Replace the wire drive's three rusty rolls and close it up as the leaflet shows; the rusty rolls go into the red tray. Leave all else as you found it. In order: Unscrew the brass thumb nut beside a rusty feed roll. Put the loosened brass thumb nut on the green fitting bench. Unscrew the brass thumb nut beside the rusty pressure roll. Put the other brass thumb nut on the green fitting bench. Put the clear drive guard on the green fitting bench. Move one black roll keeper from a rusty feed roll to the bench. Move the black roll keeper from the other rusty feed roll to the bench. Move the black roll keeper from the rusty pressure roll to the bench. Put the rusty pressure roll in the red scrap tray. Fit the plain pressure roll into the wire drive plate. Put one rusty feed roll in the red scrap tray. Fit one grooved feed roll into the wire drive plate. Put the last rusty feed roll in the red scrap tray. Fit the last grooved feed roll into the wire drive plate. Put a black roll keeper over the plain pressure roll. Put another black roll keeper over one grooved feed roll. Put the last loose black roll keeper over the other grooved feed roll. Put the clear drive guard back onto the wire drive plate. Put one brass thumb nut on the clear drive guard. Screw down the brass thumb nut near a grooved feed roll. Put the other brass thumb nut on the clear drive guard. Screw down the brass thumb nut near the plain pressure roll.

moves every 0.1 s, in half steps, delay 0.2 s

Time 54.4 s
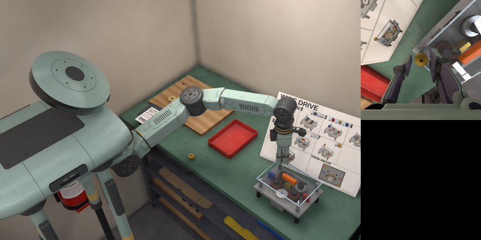C541 R569797523500600500484500401036e488748561

R500500500500610500500
R501500499500610500500
R501500499500612500500
R500500500500612500500
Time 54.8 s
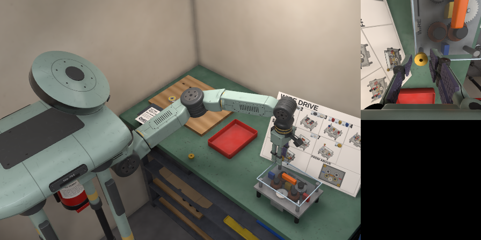C541 R569797523500600500417500444036e488750561

R500500500500612500500
R500500500500612500500
R500500500500610500500
R499500499500612500500
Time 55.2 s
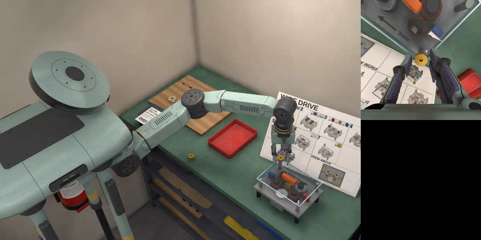C541 R569797523500600500403500523036e489752561

R500500500500612500500
R500500500500610500500
R500502500500614500500
R500500500500612500500
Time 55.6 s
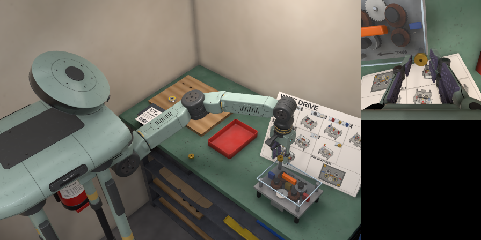C541 R569797523500600500450500587036e489754561

R500500500500604500482
R500500500500564500500
R500500500500514500500
R500500500500456500500
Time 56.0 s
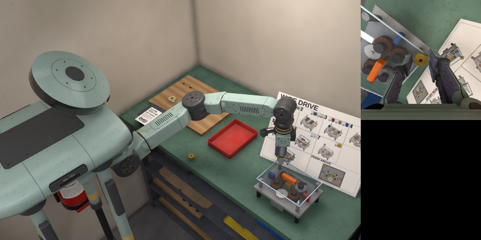C541 R569797523500600500524500597033e489755562

R500500500500412500500
R500500500501392501500
R500500500501388501500
R500500500500386500500
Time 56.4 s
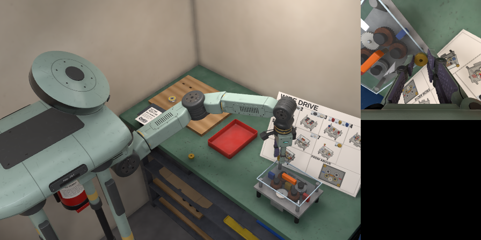C541 R569797523500600500485500599027e489755562

R500500500500390500500
R500500500500390500500
R500500500500388500500
R500500500500386500500
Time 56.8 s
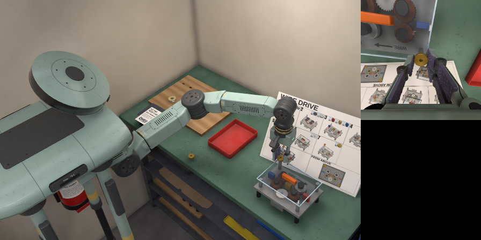C541 R569797523500600500418500557026e489753561

R500500500500386500500
R500500500500386500500e501498499
R500500500500388500500
R500500500500388500500
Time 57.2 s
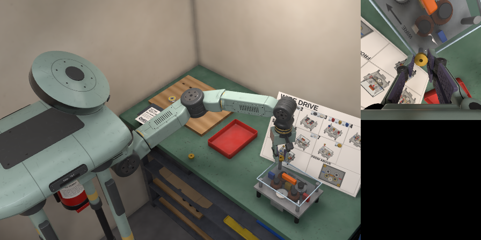C541 R569797523500600500402500478026e488751561

R500500500500390500500
R500500500500390500500
R500500500500388500500
R500500500500386500500
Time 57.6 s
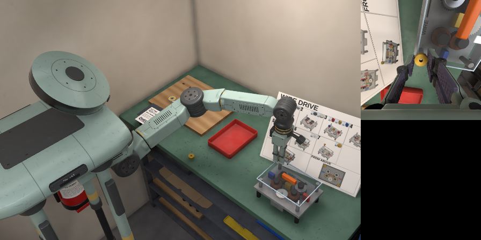C541 R569797523500600500449500414026e488750561

R500500500500390500500
R500500500500388500500
R500500500500390500500
R500500500500390500500
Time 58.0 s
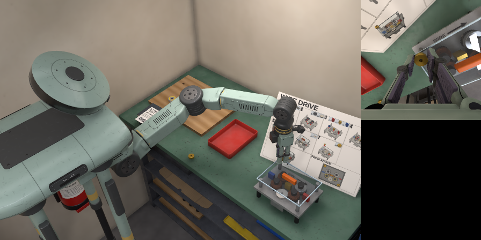C541 R569797523500600500529500404026e487747561

R500500500500390500500
R500500500500390500500
R500500500500390500500
R500500500500390500500
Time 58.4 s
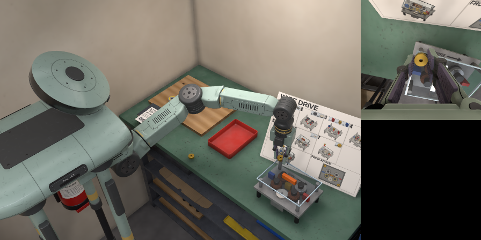C541 R569797523500600500590500456026e487744560

R500500500500388500500
R500500500500388500500
R500500500500396500500
R500500500500436500500
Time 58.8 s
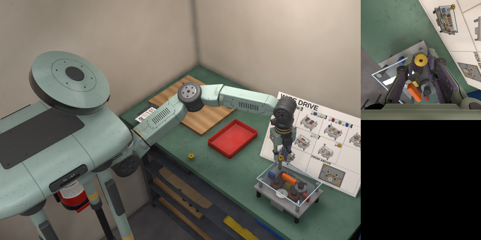C541 R569797523500600500593500536026e486741559

R500500500500476500500
hold
hold
hold
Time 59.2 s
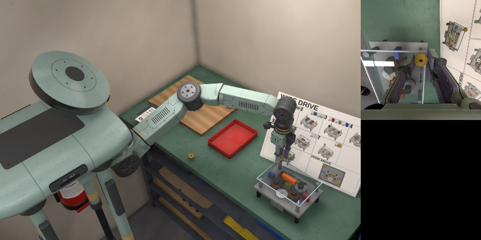C541 R569797523500600500573500569026e486739558

hold
hold
R500502500
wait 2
R500502500500502500515
R500502500500510500510
R500500500500548500500
R500500500500588500500
R500500500500608500500
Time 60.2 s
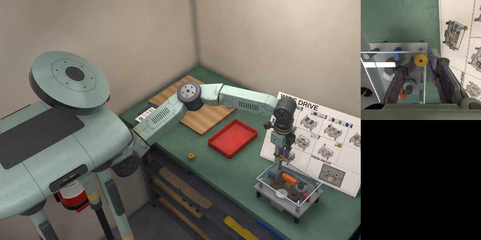C541 R569798523500600500577500564037e486739558

R500500500500612500500
R500500500500612500500
R501500501500610500500
R501500501500610500500
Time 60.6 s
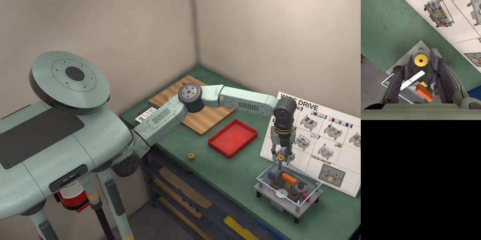C541 R569798523500600500600500491036e486742559

R500500500500614500500
R500500500500610500500
R500500500500612500500
R500500500500612500500
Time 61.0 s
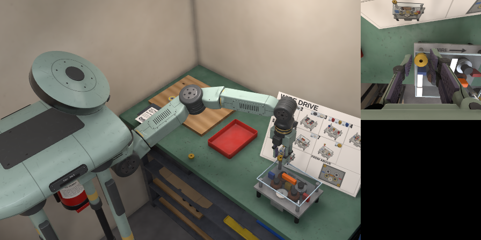C541 R569797523500600500553500416036e487746560

R500500500500612500500
R500500500499612499500
R500502500500610500500
R500500500500610500500
